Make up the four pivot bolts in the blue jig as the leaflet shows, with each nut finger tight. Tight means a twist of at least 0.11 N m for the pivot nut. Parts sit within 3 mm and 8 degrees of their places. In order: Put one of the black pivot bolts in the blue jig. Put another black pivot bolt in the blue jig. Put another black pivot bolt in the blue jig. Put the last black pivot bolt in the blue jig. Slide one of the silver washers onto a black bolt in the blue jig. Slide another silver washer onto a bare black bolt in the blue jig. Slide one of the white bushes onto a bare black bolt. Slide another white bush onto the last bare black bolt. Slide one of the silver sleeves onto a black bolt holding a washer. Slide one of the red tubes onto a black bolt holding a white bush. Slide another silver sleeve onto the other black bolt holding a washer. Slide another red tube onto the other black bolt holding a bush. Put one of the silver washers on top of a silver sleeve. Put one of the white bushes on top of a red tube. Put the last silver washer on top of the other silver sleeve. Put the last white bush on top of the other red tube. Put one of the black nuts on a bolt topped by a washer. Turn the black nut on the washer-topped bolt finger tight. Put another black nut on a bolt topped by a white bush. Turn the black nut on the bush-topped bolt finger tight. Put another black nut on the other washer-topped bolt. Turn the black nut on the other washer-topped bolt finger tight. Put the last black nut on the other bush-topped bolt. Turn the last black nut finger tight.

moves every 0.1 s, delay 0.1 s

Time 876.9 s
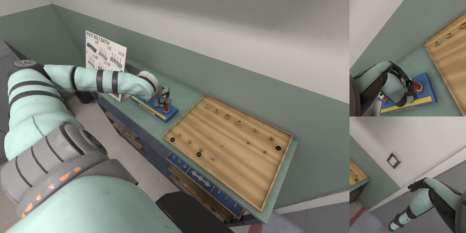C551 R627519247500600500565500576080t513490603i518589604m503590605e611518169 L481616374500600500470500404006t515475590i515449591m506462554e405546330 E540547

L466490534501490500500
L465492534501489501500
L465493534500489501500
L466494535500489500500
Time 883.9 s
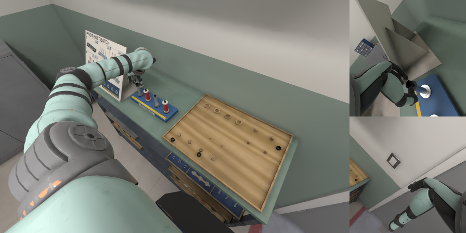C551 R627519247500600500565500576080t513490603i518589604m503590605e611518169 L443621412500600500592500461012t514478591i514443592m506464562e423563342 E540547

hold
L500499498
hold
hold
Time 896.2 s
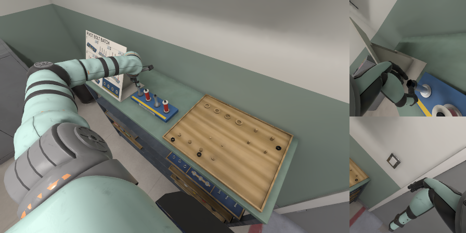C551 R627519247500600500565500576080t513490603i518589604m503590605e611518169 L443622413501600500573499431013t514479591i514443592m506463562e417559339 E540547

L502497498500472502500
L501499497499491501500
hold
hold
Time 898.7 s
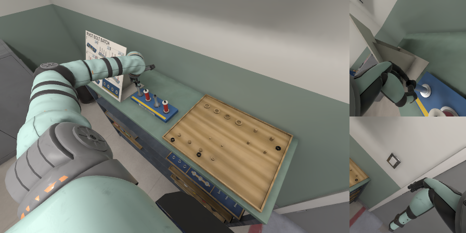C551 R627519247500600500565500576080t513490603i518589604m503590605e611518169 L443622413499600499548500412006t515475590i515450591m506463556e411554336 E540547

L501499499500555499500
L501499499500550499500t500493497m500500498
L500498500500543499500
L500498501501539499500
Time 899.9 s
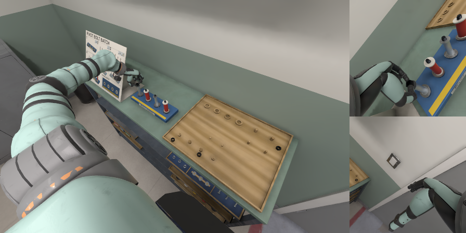C551 R627519247500600500565500576080t513490603i518589604m503590605e611518169 L444622413500600500421500439006t515475590i515449591m506463554e407562332 E540547

L500499499500501500500t500495498i501505498m500499499
Lt500498499i500502499m500500499
L500498499t500501500i500499500m500501500
Lm500501501
Lt500502500i500498500
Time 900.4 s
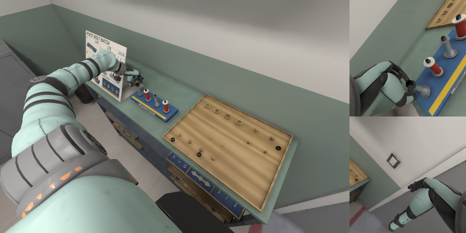C551 R627519247500600500565500576080t513490603i518589604m503590605e611518169 L444622413500600500420500440007t515476591i515448592m506463553e408563332 E540547

Lt500503500i500498500
Lt500504500i500496499
Lm500500501
Lt499500500i500497500m500500504
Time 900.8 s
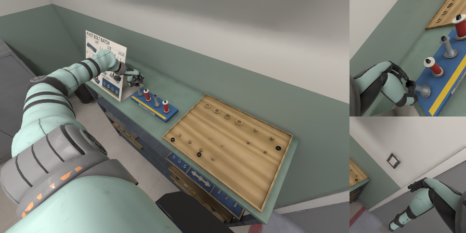C551 R627519247500600500565500576080t513490603i518589604m503590605e611518169 L444622413500600500420500440013t515479590i515445591m506463554e408563332 E540547

Lt500499500m500500505
L499498499500496500500m500500505
L499498499500478501500i499500500m499500505
L500499499500460501500
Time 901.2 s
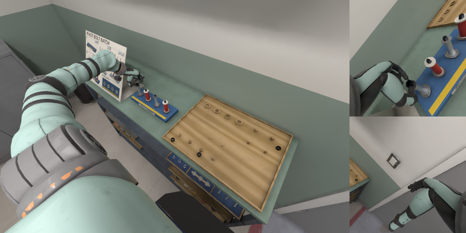C551 R627519247500600500565500576080t513490603i518589604m503590605e611518169 L443622413499600500430499428012t514479590i515443591m506464560e406559330 E540547

L500498497500457500500e499458501
L500497497500461499500m500500501
L500498498500462499500
L499499499500456500500
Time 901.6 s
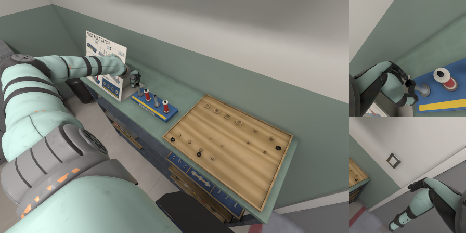C551 R627519247500600500565500576080t513490603i518589604m503590605e611518170 L443622413500600499485499401012t515478590i514443591m505464562e406547332 E540547

L498498500501449501500
L499497500501446501500
L500497499501445501500
L500498498500445501500
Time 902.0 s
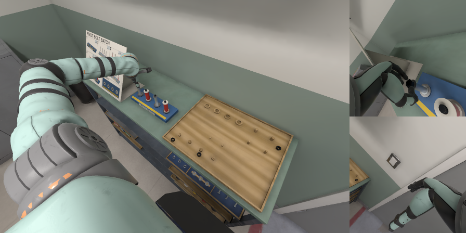C551 R627519247500600500565500576080t513490603i518589604m503590605e611518169 L443622413501600500562499421012t515478590i514443591m505464562e413555337 E540547

L500499498499448501500
L501499498499467502500
L501498498499488502500
L500498497
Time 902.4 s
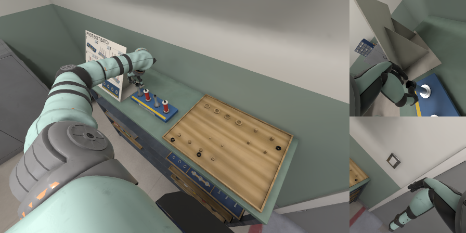C551 R627519247500600500565500576080t513490603i518589604m503590605e611518169 L443622412500600500592500461012t515478590i514443591m505464562e423562342 E540547

L500498497500500500500
hold
L500499499t500498500i500502500
Lt500495500i501505500
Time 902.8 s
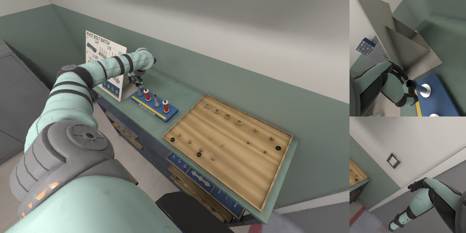C551 R627519247500600500565500576080t513490603i518589604m503590605e611518169 L443622412500600500592500461012t515478590i514444591m505464562e424562343 E540547

hold
Li501505500
Lt500501500
Lt500500499i500502499
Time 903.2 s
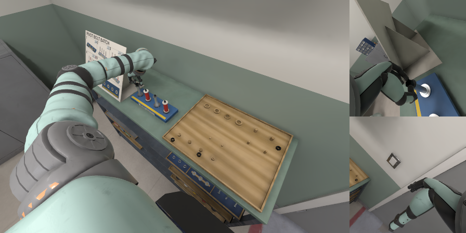C551 R627519247500600500565500576080t513490603i518589604m503590605e611518169 L443622412500600500592500461007t515475591i515448592m505464562e423562342 E540547

Lt500497498i500504498m500500498
Lt501494497i501505497m500500497
L500498499500502500500
L499498500500521500500t500493498i501506498m500500497
L499498500500542500500t500493498m500500497
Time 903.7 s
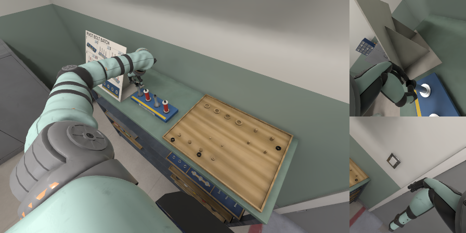C551 R627519247500600500565500576080t513490603i518589604m503590605e611518169 L443622412500600499590500456006t515475590i515449591m505464559e420561341 E540547

L499498499500552499500e468476482
L499499499500555499500m500500497
L500499499500555499500
L501499499500554499500
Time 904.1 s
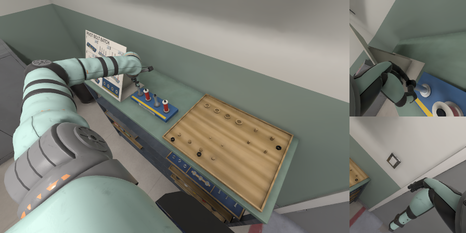C551 R627518247500600500565500576080t513490603i518589604m503590605e611518170 L443622413499600499532499405005t515474590i515449592m505464556e408550334 E540547

L501499500500548499500i501506497m500499498
L499499500500541499500
L499499500501539499500
L500498501501542499500e497533497
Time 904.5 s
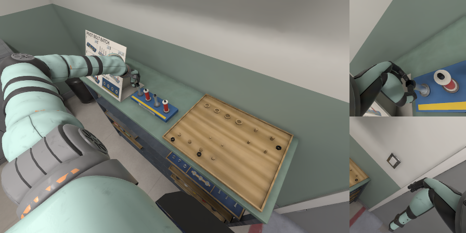C551 R627518247500600500565500576080t513490603i518589604m503590605e611518170 L443622413498600499463499407006t515474590i515449591m505463554e406548331 E540547

L500498500500546499500
L499499499500533498500
hold
L501499498500502500500t501492497i502507497m500499499
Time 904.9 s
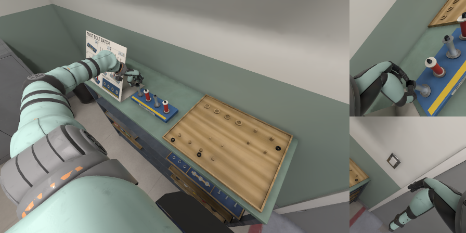C551 R627519247500600500565500576080t513490603i518589604m503590605e611518169 L444622413500600500421500439006t515474591i515449591m505463553e408562332 E540547

hold
Lt501493497i501507497m500500499
Lt500497499i500503499
Lt500501500i499500500m500501501
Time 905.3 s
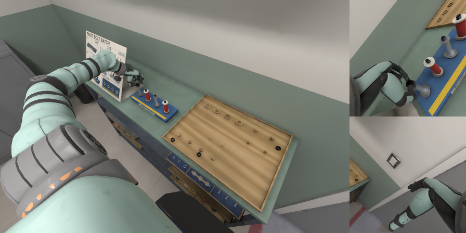C551 R627519247500600500565500576080t513490603i518589604m503590605e611518169 L444622413500600500420500439006t515474591i516449592m505462552e408562332 E540547

Li499499500
Lt500502500i499498500
L500498499t500503500i500497500
Lt500504501i500496500
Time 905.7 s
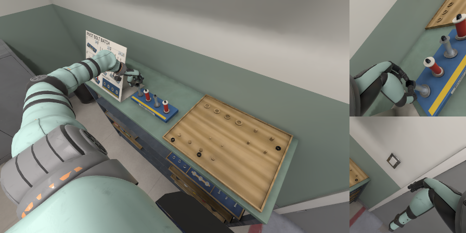C551 R627519247500600500565500576080t513490603i518589604m503590605e611518169 L444622413500600500421500439008t514476591i515447592m505463553e408562332 E540547

Lt500503500i500496500m500500501
Lt500501500m500501504
L499498499500485500500m500501506
L499498499500464501500t500499500m500501506
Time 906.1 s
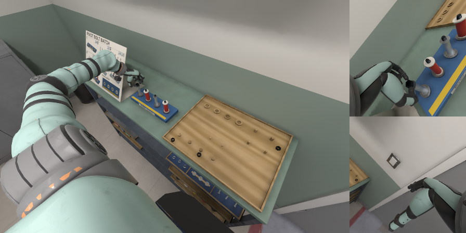C551 R627519247500600500565500576080t513490603i518589604m503590605e611518169 L444622413500600500423500436013t514479591i515443592m505463556e407560331 E540547

L499498498500456501500m500500505e498455501
L500498497501459500500
L500498497501462499500
L500498499500458499500
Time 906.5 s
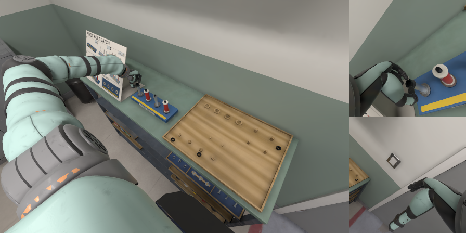C551 R627519247500600500565500576080t513490603i518589604m503590605e611518170 L443622413499600499474499403012t514479591i515443592m505464562e407546332 E540547

L498498500500451500500
L498497500501447501500
L499497499501445501500
L500498499500445501500
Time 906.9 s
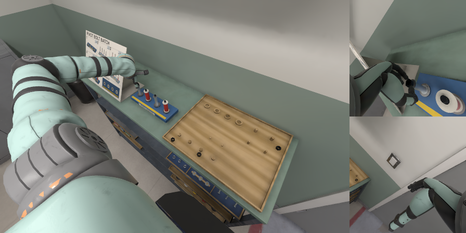C551 R627519247500600500565500576080t513490603i518589604m503590605e611518169 L443622413501600500548499412012t514478591i515443592m505464562e413553337 E540547

L501499498500446501500
L501498498500460502500
L501498498499483502500
L500499497
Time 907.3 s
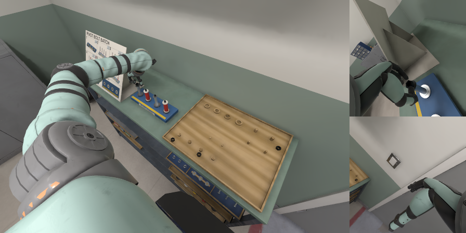C551 R627519247500600500565500576080t513490603i518589604m503590605e611518169 L443622413500600500592500460012t514478591i515443592m505464562e423561342 E540547

hold
hold
hold
Lt500497500i500504500
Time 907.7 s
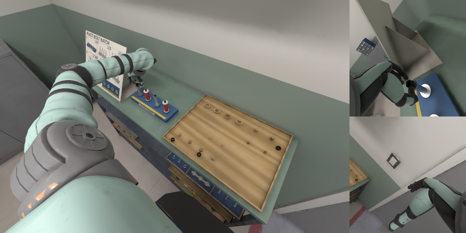C551 R627518247500600500565500576080t513490603i518589604m503590605e611518169 L443622412499600500592501461012t514478591i515443592m505464562e424561343 E540547

Lt500495500i500505500
Li500505500
Li500505500
Lt500503500i500502500
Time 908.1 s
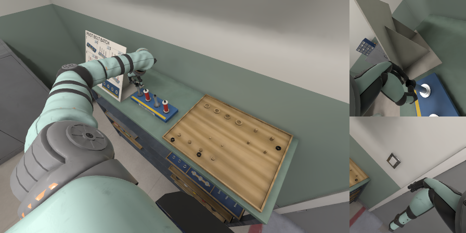C551 R627519247500600500565500576080t513490603i518589604m503590605e611518169 L443622412499600500592501461007t514475591i515447592m505464562e423561342 E540547

Lt500500498i500503498
Lt501496497i501505497m500500498
Lt501493497i501506497m500500497
L500498499500505500500
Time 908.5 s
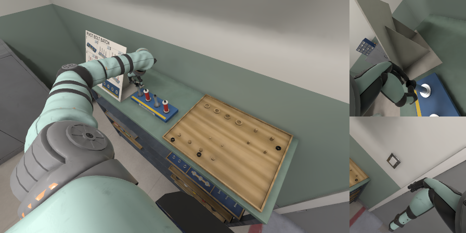C551 R627519247500600500565500576080t513490603i518589604m503590605e611518169 L443622412499600500592501461006t515475590i515449591m505464561e424561343 E540547

L499498500500525499500t500493498i501507497m500500497
L499498500500544499500
L499498499500553500500m500500497
L500498499500555499500
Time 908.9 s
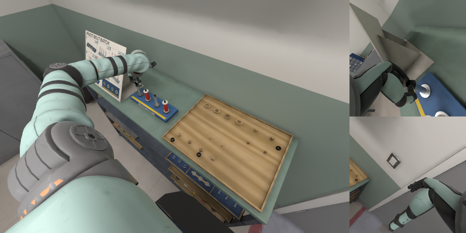C551 R627519247500600500565500576080t513490603i518589604m503590605e611518169 L443622413499600499565500424006t515475590i515449592m505464557e413555337 E540547

L501499500500555499500e481474485
L501499499500553499500t501493497m500500498
L500499499500546499500
L500498500500540499500
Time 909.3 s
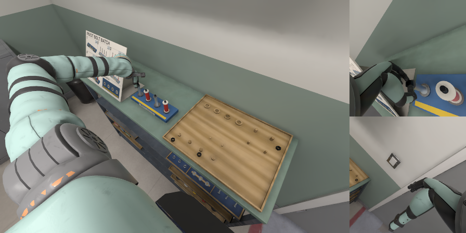C551 R627519248500600500565500576080t513490603i518589604m503590605e611518170 L444622413499600499489499401005t515475590i515450591m505464555e407546332 E540547

L500498501500538499500m500499498e496515497
L500498501501541499500
L499498500501544498500
L500498499501531498500
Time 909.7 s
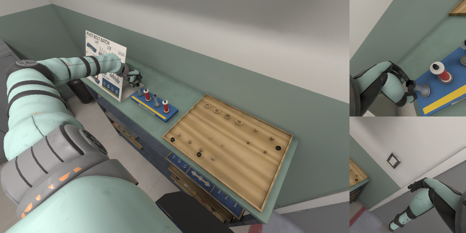C551 R627519247500600500565500576080t513490603i518589604m503590605e611518169 L444622413499600500434499425006t515475590i515450591m505463553e407557332 E540547

L501499498500512499500
L501498498
L501498498500500500500
Lt500494498i501506498
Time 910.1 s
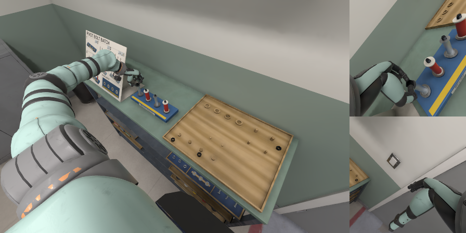C551 R627519247500600500565500576080t513490603i518589604m503590605e611518169 L444622413500600500420500440006t515475590i515450592m505463553e408560332 E540547

Lt500498499i501502499
Lt500501500i500500499
Li500499500
Lt500502500i500498500
Lt500503501i500498500
Lt499505501i499496499
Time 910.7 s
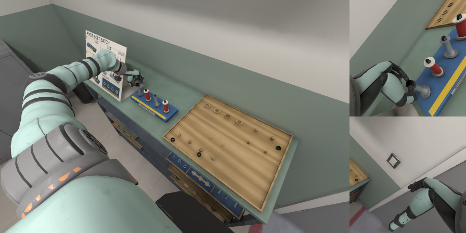C551 R627519247500600500565500576080t513490603i518589604m503590605e611518169 L444622413500600500420500439009t515476590i515448592m505463553e408560332 E540547

Lt499503500i499497500
Lt499501499i499497500m500501503
Lt500498499m500500505
L499498499500499500500m500500505
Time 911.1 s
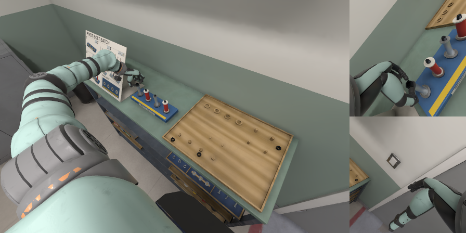C551 R627519247500600500565500576080t513490603i518589604m503590605e611518169 L444622413500600500420500439013t514480591i514444592m505463554e408560332 E540547

L499498499500483501500t500499500m500500505
L499499499500462501500m500500505
L500498498500457500500
L500497497501461499500
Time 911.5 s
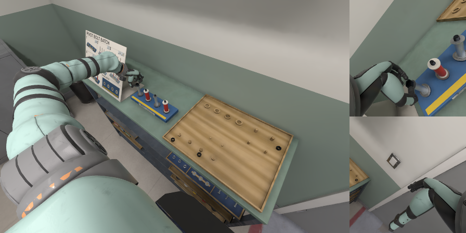C551 R627518247500600500565500576080t513490603i518589604m503590605e611518169 L443623413499600499448499415012t514478590i514443592m505463561e406549331 E540547

L500497498501463499500m500500501
L499498499500459500500
L499498500500451500500
L499498500501446501500
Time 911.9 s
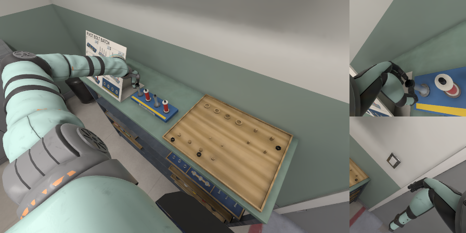C551 R627519247500600500565500576080t513490603i518589604m503590605e611518169 L443622413500600499508499400012t514478590i514443592m505463562e409548334 E540547

L499498499501445501500
L499498498500445501500
L500498498499446501500
L501498498500461502500
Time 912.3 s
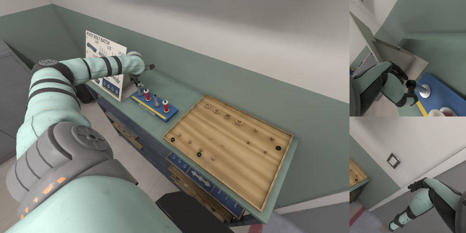C551 R627519247500600500565500576080t513490603i518589604m503590605e611518169 L443622413501600500580499439012t514478590i514443592m505463562e420559341 E540547

L502499498500483502500
hold
L499498497499499500500
L499498498
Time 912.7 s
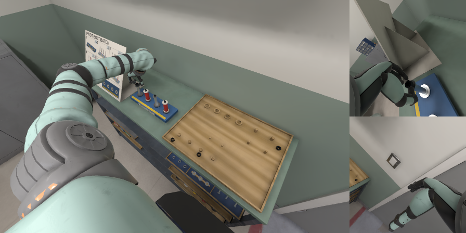C551 R627519247500600500565500576080t513490603i518589604m503590605e611518169 L443622412499600500592501461012t514478590i514443592m505463562e424561343 E540547

hold
Li500501500
Lt501495500i501505500
hold
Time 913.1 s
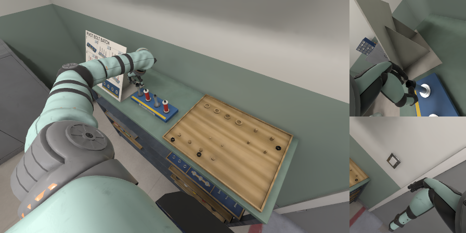C551 R627519247500600500565500576080t513490603i518589604m503590605e611518169 L443622412500600500592500462012t514478590i514444592m505463562e424561343 E540547

Lt500496500i500505500
Lt500498500i500505500
Lt499501499i500502499
Lt500498498i501504497m500500498
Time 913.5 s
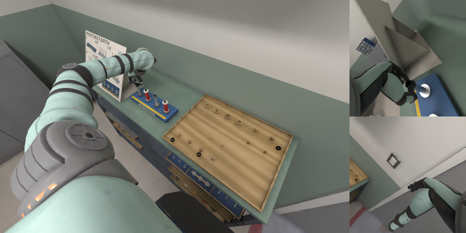C551 R627519247500600500565500576080t513490603i518589604m503590605e611518169 L443622412500600500592500462006t515475591i515448592m505463562e424561343 E540547

Lt500495497i501505496m500500497
hold
L499498499500515500500t501493498i501506498m500500497
L499498499500537500500
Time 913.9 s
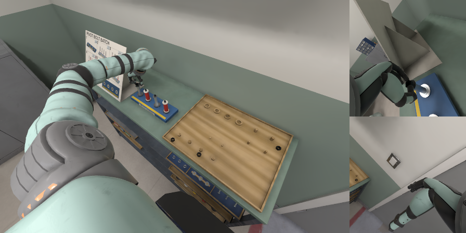C551 R627519247500600500565500576080t513490603i518589604m503590605e611518169 L443622412500600499591500458006t514475590i515449591m505463559e422560342 E540547

L499498499501550499500m500500497e467476481
L499499499500554499500
L500499499500555500500
L501499499500555499500m500500498
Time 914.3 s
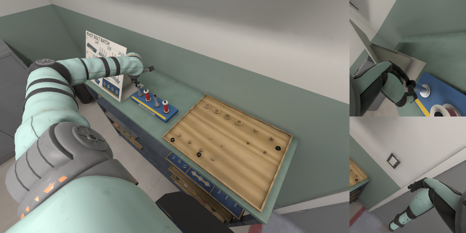C551 R627519247500600500565500576080t513490603i518589604m503590605e611518169 L443623413499600499538500408006t515475590i515449591m505463556e410550335 E540547

L501499500500550499500
L500499500500543499500
L499499500500538499500m500499498
L500498501501539499500e496526498
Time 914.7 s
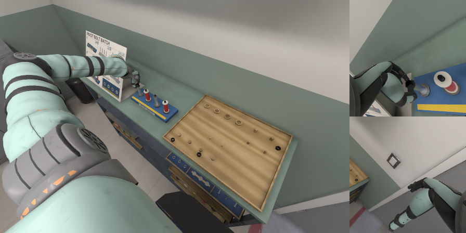C551 R627519248500600500565500576080t513490603i518589604m503590605e611518169 L444623413499600499468499405006t515475590i515449591m505463555e407547332 E540547

L500498501500543499500
L499498499500539499500
L501499498501522498500
hold
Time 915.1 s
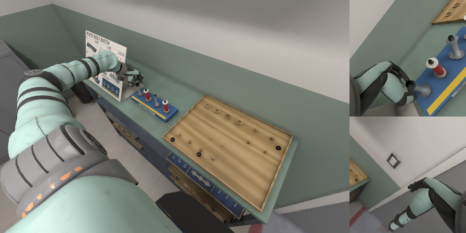C551 R627518247500600500565500576080t513490603i518589604m503590605e611518169 L444622413500600500422500438006t515475590i515449591m505462553e408561332 E540547

hold
L500498499
Lt500496498i501504498
Lt500499500i500501500
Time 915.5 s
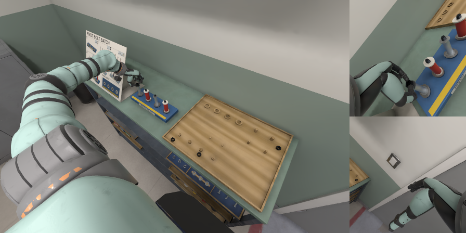C551 R627519247500600500565500576080t513490603i518589604m503590605e611518169 L444622413500600500420500439006t515475590i515449592m505462553e408561332 E540547

Lt500501500i500499500
Lt500502500i500498500
Lt500503500i500498499
Lt500503501i500497500
Lt500503500
